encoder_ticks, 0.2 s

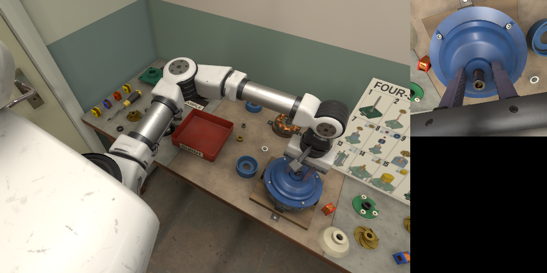R joints -13 101 86 103 78 92 91, 626 -311 916, 0 1 -100, 2 100 1, 40. Torso joints 573. Base. Camera 199 -266 1499, 54 34 -77, 53 -85 -1
1895,3197,3029,3218,2938,3090,3086,40,573,0,0,2048

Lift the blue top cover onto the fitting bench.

1894,3208,3016,3214,2925,3101,3088,30,574,0,0,2048
